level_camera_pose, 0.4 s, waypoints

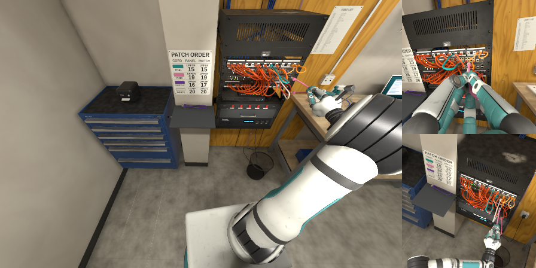R 531 326 595, -12 -13 98, 51 84 18, 2, tips 0 -9 149, 9 -5 152, 8 5 151, -1 8 150, -7 -1 150. Base. Camera 1622, 0 73 69, 100 0 0
R633581399488487598551584518002t500500500i500500500m500500500r500500500l500500500 B500500500

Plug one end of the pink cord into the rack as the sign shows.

R630589410485481597567570525026t500522486i467512479m477475479r515473481l530508480
